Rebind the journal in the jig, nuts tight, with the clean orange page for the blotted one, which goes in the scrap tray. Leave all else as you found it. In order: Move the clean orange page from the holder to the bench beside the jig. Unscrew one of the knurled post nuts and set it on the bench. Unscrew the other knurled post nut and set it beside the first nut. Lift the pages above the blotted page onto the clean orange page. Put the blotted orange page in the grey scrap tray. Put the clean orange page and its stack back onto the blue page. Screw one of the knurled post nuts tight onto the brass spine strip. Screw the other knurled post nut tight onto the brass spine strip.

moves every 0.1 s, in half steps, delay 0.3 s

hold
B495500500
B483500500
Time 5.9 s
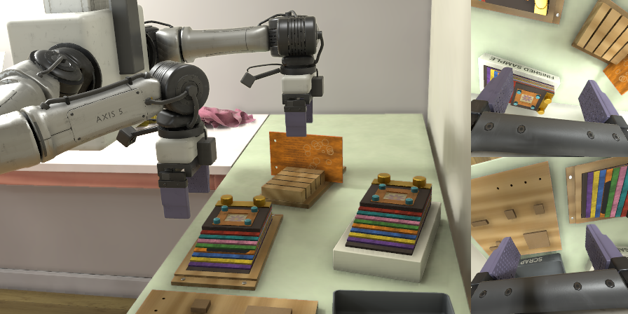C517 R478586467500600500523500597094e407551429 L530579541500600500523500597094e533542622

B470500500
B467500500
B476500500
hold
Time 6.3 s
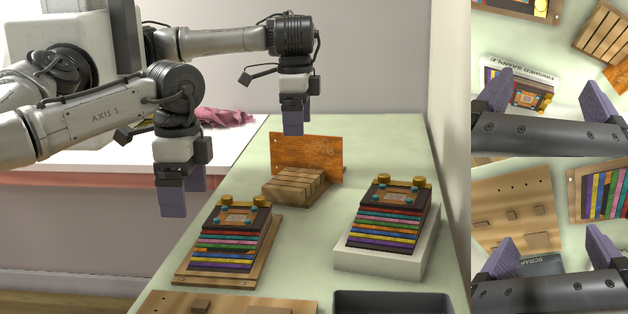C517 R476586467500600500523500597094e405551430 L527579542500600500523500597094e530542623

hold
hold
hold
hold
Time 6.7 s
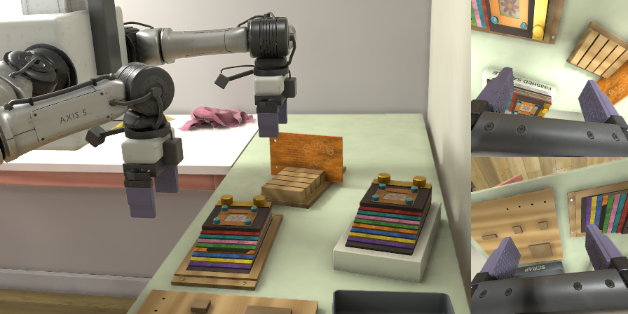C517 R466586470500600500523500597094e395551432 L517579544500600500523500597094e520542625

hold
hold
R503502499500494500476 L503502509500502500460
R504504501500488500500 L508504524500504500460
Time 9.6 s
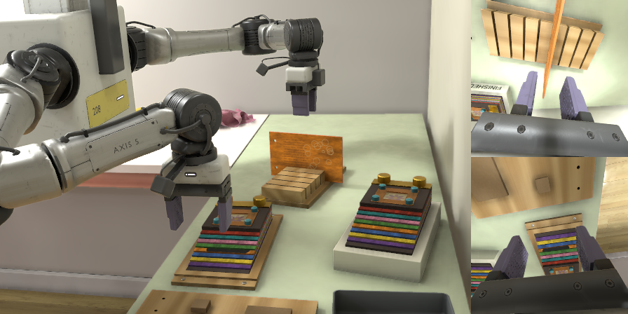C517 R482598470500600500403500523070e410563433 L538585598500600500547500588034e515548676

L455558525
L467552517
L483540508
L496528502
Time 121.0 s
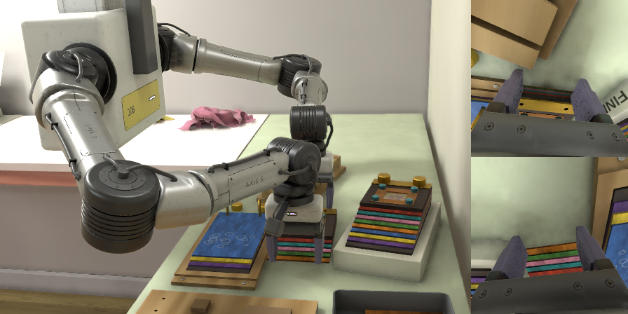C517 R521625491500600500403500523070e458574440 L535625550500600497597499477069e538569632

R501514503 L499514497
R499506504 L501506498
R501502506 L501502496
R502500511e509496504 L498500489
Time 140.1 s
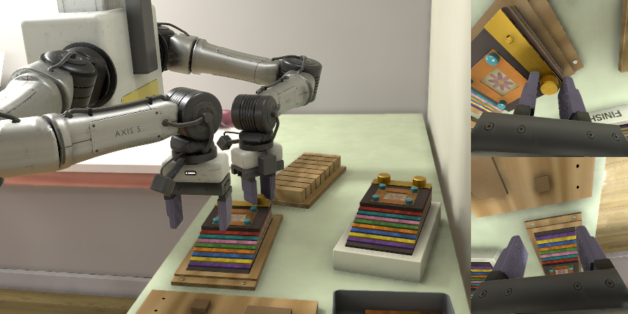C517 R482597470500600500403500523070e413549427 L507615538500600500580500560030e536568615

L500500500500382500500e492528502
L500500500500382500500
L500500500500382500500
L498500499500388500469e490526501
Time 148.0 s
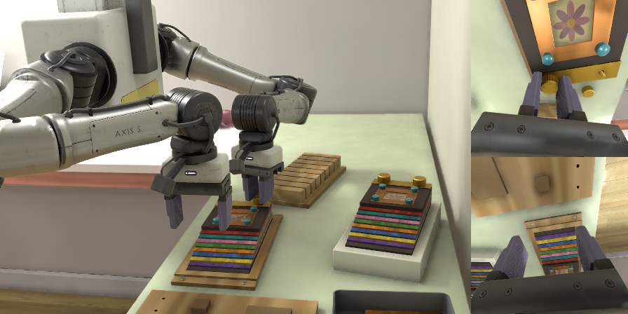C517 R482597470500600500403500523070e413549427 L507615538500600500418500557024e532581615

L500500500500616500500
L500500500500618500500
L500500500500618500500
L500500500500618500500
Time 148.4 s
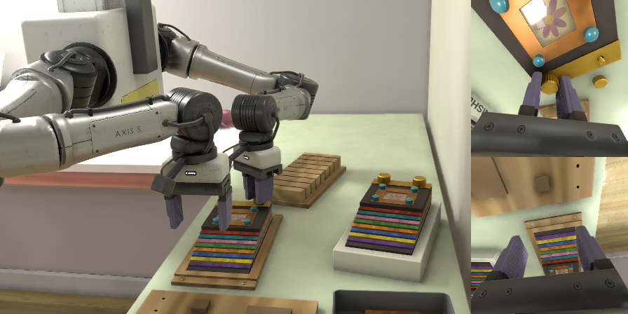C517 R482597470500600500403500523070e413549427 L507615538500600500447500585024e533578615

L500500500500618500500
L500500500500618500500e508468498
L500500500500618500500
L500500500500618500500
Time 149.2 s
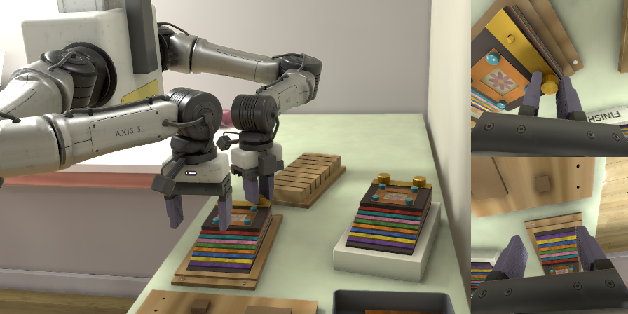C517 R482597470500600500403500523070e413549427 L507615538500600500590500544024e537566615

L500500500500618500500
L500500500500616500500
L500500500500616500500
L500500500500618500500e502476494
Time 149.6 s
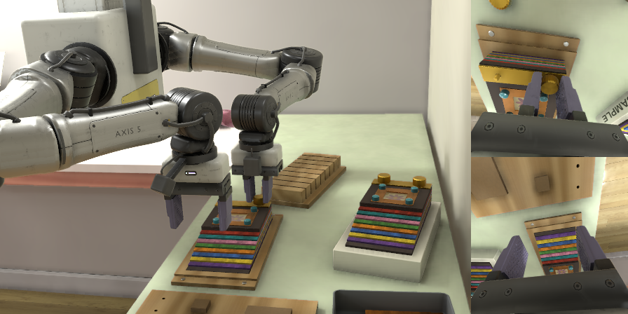C517 R482597470500600500403500523070e413549427 L507615538500600500593500463024e538562614

L500500500500618500500
L500500500500618500500
L500500500500618500500
L500500500500618500500
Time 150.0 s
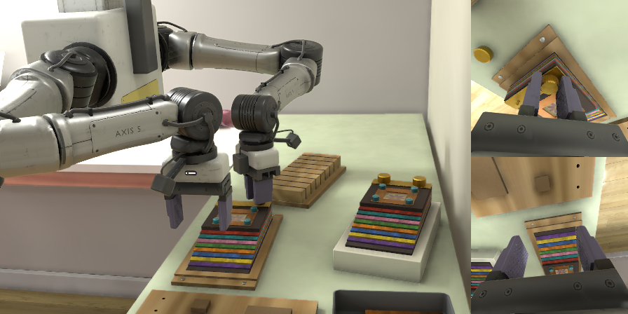C517 R482597470500600500403500523070e413549427 L507615538500600500535500406024e538558613

L500500500500618500500
L500500500500618500500
L500500500500618500500e501482496
L500500500500618500500
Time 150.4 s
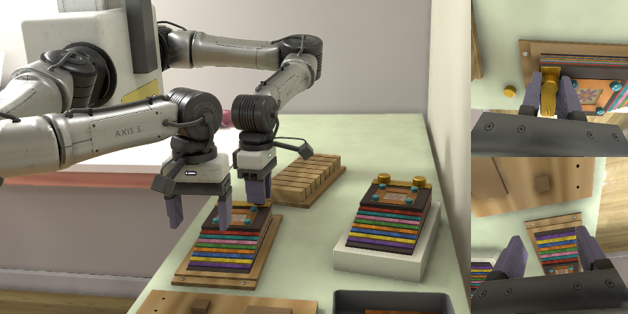C517 R482597470500600500403500523070e413549427 L507615538500600500454500411024e538555613

L500500500500618500500
L500500500500612500510
L500500500500584500507
L500500500500544500500
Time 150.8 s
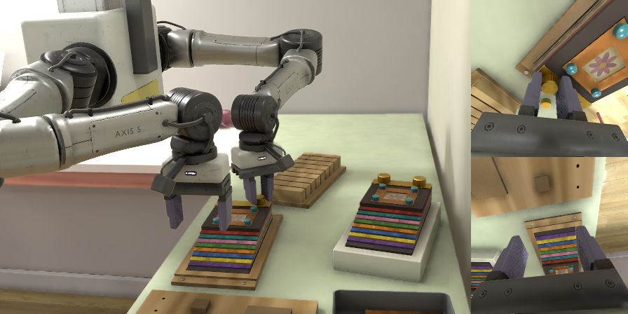C517 R482597470500600500403500523070e413549427 L507615538500600500403500474024e538552612

L500500500500476500500e499496497
L500500500500418500500
L500500500500388500500
L500500500500382500500
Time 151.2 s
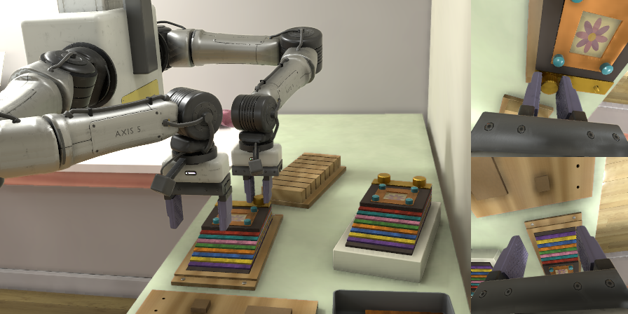C517 R482597470500600500403500523070e413549427 L507615538500600500402500522028e538550612

L500500500500382500500
L500500500500382500500
L500500500500382500500e498510499
L500500500500382500500
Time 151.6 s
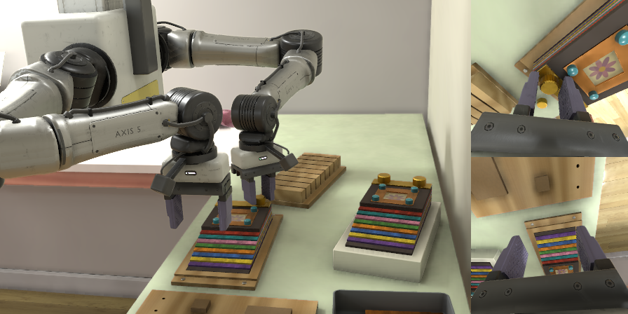C517 R482597470500600500403500523070e413549427 L507615538500600500415500448031e538552612

L502500501500382500500
L500500500500382500500
L500500500500382500500
L500500500500382500500e499512502
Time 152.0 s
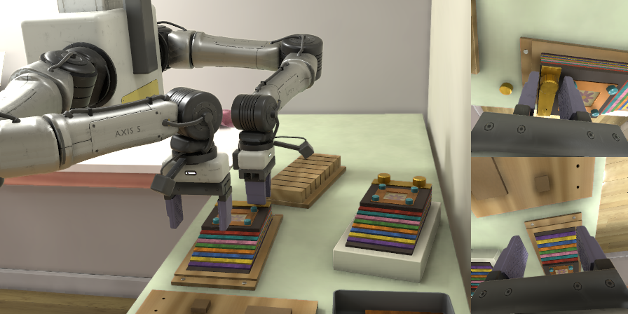C517 R482597470500600500403500523070e413549427 L507615538500600500482500402031e538555613

L500500500500382500500
L500500500500384500500
L500500500500384500500
L500500500500382500500
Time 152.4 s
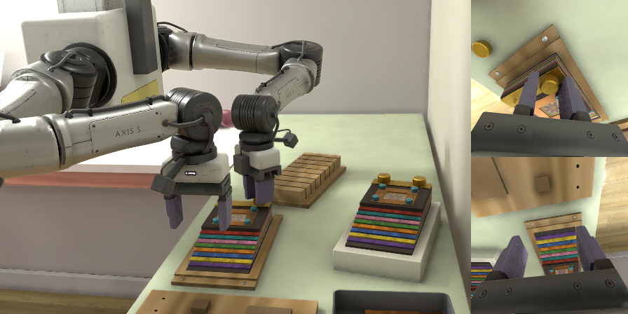C517 R482597470500600500403500523070e413549427 L507615538500600500561500421031e538558614

L499500502500382500500
L500500500500382500500e498514503
L500500500500382500500
L501500498500382500500
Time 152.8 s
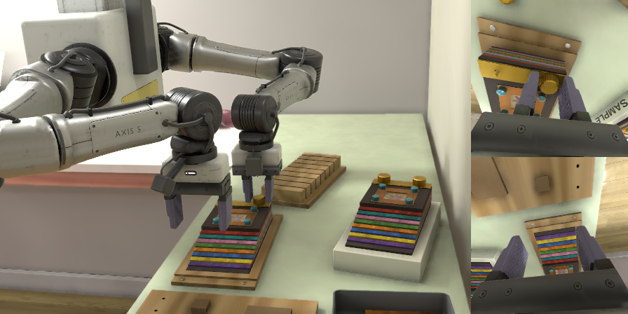C517 R482597470500600500403500523070e413549427 L507615538500600500600500492031e538562614

L498500499500382500500
L499500502500382500500
L500500500500384500500
L500502500500382500500e493526503
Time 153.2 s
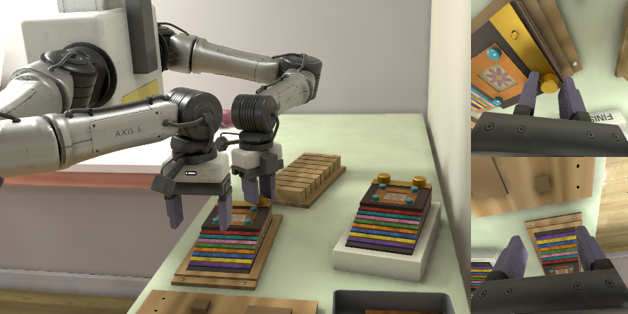C517 R482597470500600500403500523070e413549427 L507615538500600500573500568031e537566615

L500500500500382500500
L500500500500382500500
L500500500500384500500e492528502
L498500499500388500469
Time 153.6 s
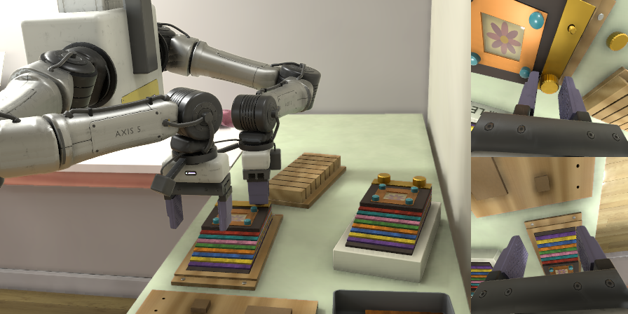C517 R482597470500600500403500523070e413549427 L507615538500600500498500600031e535572615

L498500499500416500500
L500500500500450500500
L500500500500478500500
hold
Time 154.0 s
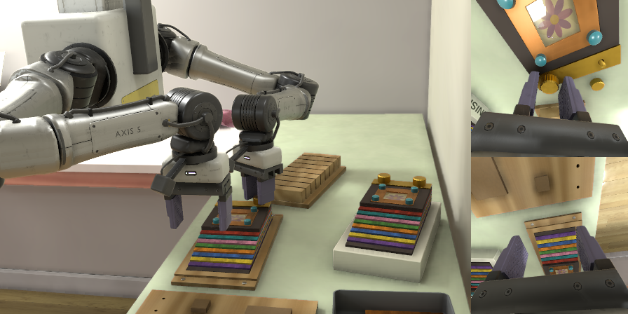C517 R482597470500600500403500523070e413549427 L507615538500600500427499569031e533578615

hold
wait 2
L502500501500546500500
L502500501500592500500e512468500
L502500501500616500500
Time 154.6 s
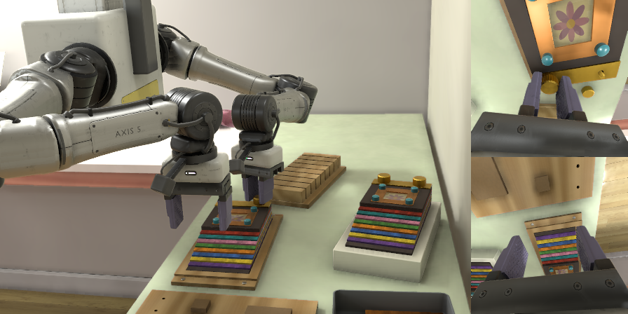C517 R482597470500600500403500523070e413549427 L507615538500600500418500557023e533580615

L502500501500618500500
L500500500500618500500
L500500500498618499500
L500500500500618500500e508470498
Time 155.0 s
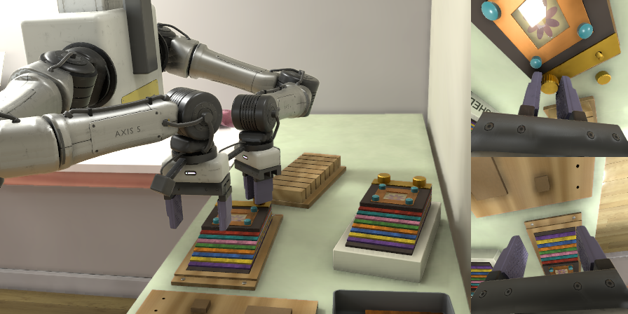C517 R482597470500600500403500523070e413549427 L507615538500600500457500590023e534575615

L500500500500618500500
L500500500500618500500
L501500498500618500500
L501500498500618500500e505474496
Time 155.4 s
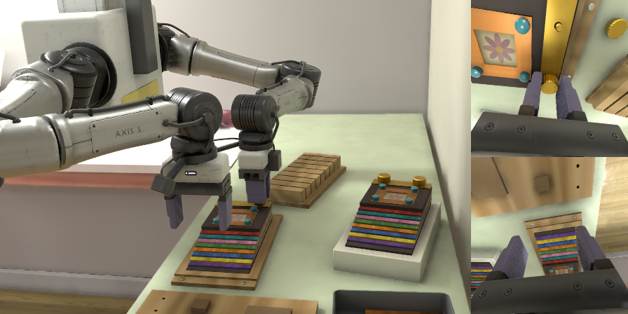C517 R482597470500600500403500523070e413549427 L507615538500600500538500593023e536570615

L501500498500618500500
L500500500500618500500
L500500500500616500500
L500500500500616500500e504474498
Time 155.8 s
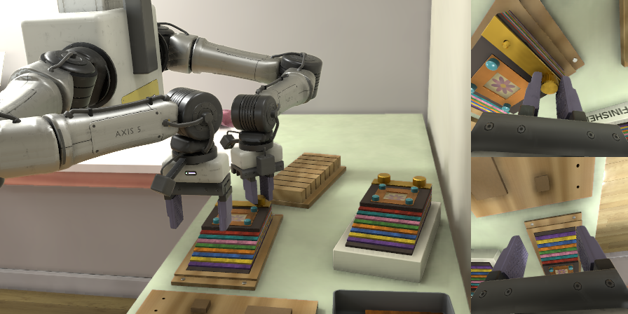C517 R482597471500600500403500523070e413549427 L507615539500600500594500534023e537565614

L498500499500618500500
L498500499500618500500
L498500499500618500500
L498500499500618500500
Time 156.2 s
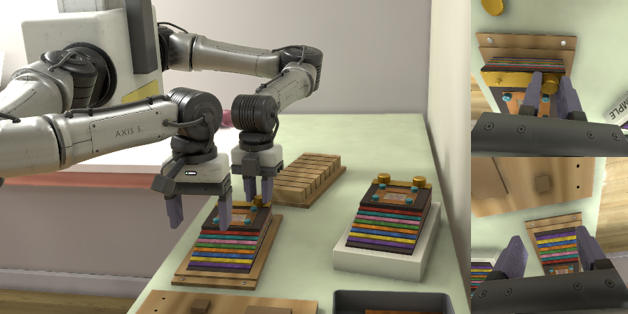C517 R482597470500600500403500523070e413549427 L507615538500600500589500454023e538560614

L498500499502618501500
L498500499502618501500
L499500502500618500500e501482496
L499500502500618500500
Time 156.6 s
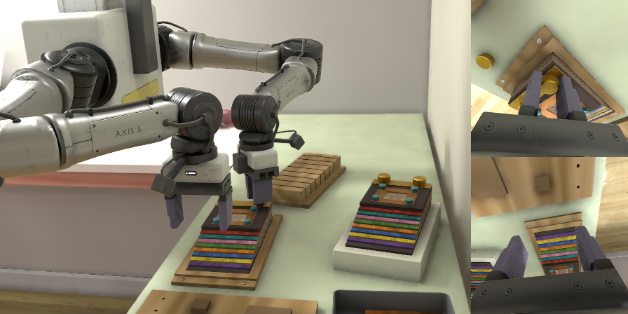C517 R482597470500600500403500523070e413549427 L507615538500600500525500403023e538557613

L499500502500618500500
L499500502500618500500
L499500502500618500500
L499500502500618500500e501482498
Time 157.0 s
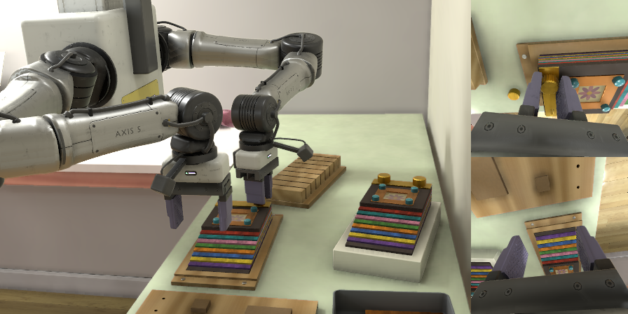C517 R482597470500600500403500523070e413549427 L507615538500600500454500411023e538553613

L499500502500612500510
L499500502500584500507
L502500501500544500500
L502500501500480500500
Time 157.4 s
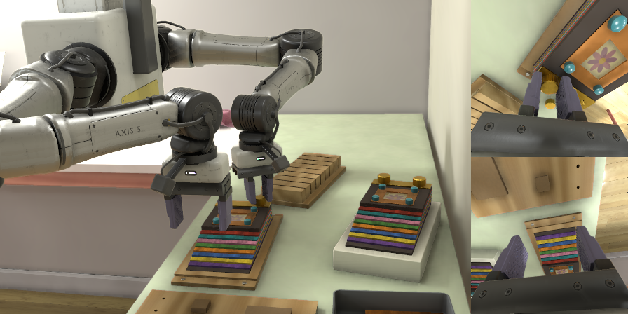C517 R482597470500600500403500523070e413549427 L507615538500600500401500484023e538551612

L500500500500422500500
L500500500500390500500
L500500500500384500500e498510499
L500500500500382500500
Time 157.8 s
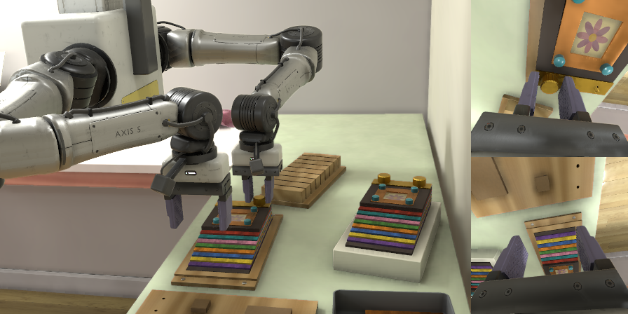C517 R482597470500600500403500523070e413549427 L507615538500600500401500516030e538550612

L500500500500382500500
L500500500502382501500
L500498500500382500500e498510499
L500500500500382500500
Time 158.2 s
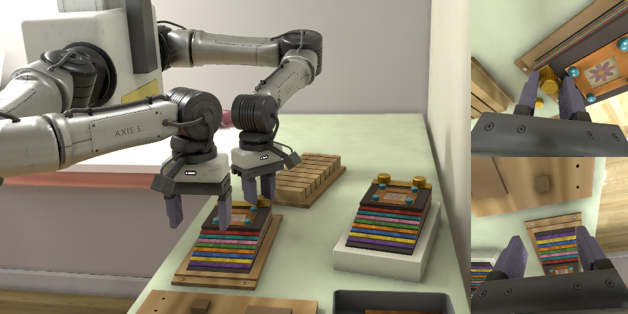C517 R482597470500600500403500523070e413549427 L507615538500600499420500440030e538552612

L500500500500382500500
L500500500500382500500
L500500500500382500500e499512502
L500500500500384500500
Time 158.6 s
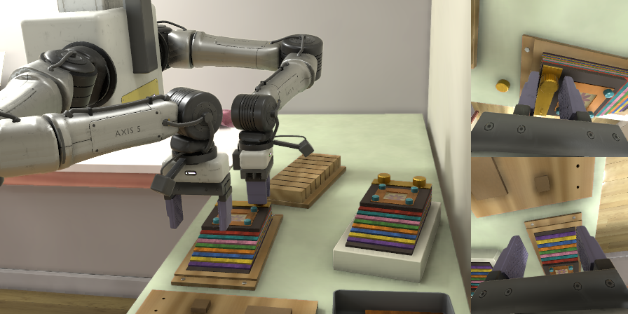C517 R482597470500600500403500523070e413549427 L507615538500600500480500402030e538555613

L500500500500384500500
L500500500500382500500
L500500500500382500500
L500500500500382500500e497516501
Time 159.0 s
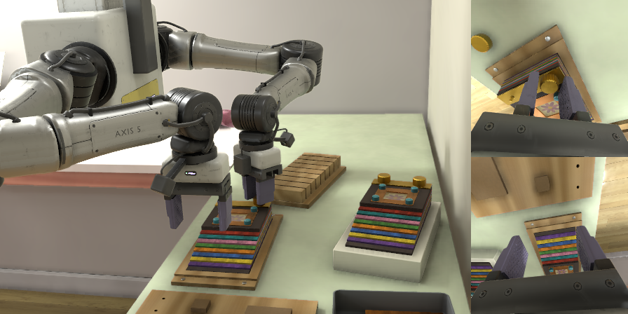C517 R482597470500600500403500523070e413549427 L507615538500600500567500426030e538558614

L500500500500382500500
L500500500500382500500
L500500500500382500500
L500500500500382500500e496520502
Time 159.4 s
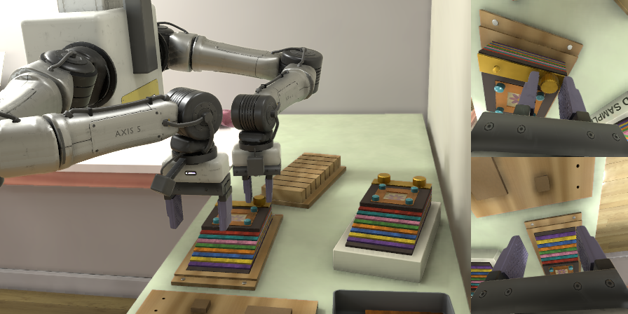C517 R482597470500600500403500523070e413549427 L507615538500600500599500490030e537563614

L500500500500390500469
L500500500500424500500
L500500500500460500500
hold
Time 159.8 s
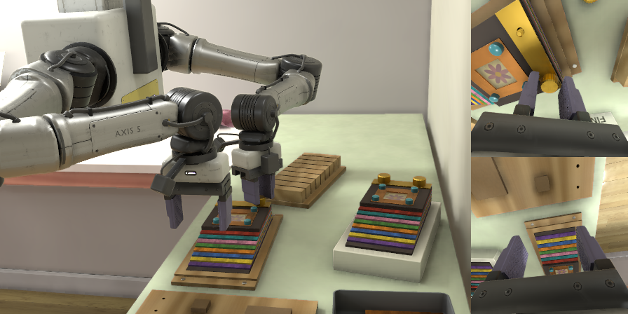C517 R482597470500600500403500523070e413549427 L507615538500600500567500574030e537567615

hold
hold
hold
hold
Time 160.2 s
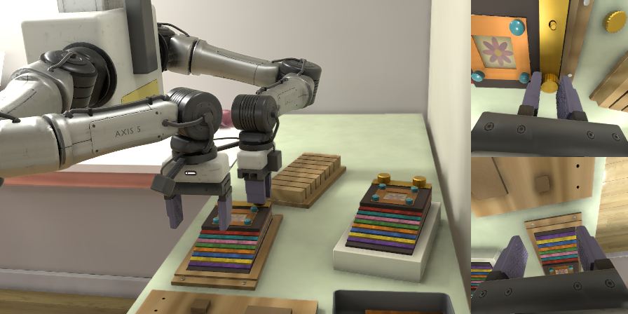C517 R482597470500600500403500523070e413549427 L507615538500600500535500593024e536569615

L500500500500544500500
L500500500500590500500
L500500500500614500500
L500500500500616500500
L500500500500618500500e505472496
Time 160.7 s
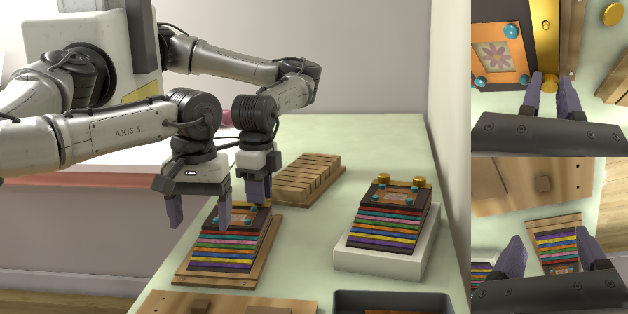C517 R482597470500600500403500523070e413549427 L507615538500600500553500585023e536569615

L500500500500618500500
L500500500500618500500
L500500500500618500500
L500500500500620500500
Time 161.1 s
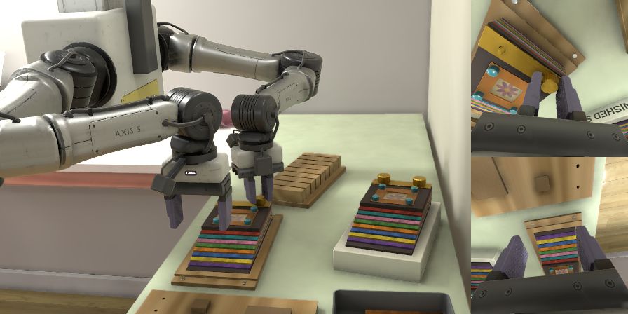C517 R482597470500600500403500523070e413549427 L507615538500600500598500519023e537564614

L500500500500620500500
L500500500500618500500e502478494
L500500500500618500500
L500500500500620500500
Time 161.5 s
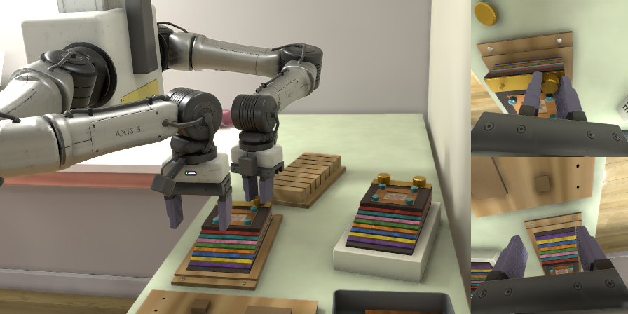C517 R482597470500600500403500523070e413549427 L507615538500600500580500440023e538560614

L500500500500620500500
L500500500500618500500
L500500500500618500500e500478493
L500500500500620500500
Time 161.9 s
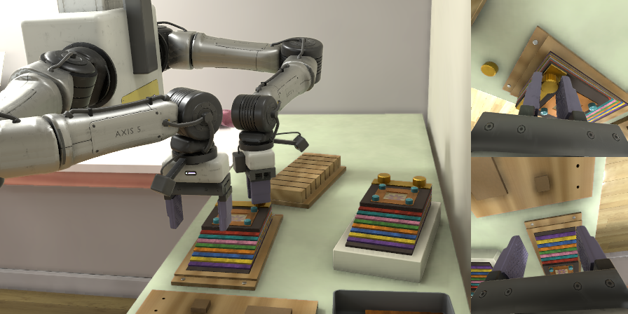C517 R482597470500600500403500523070e413549427 L507615538500600500509500400023e538556613

L500500500500620500500
L500500500500620500500
L500500500500620500500
L500500500500620500500
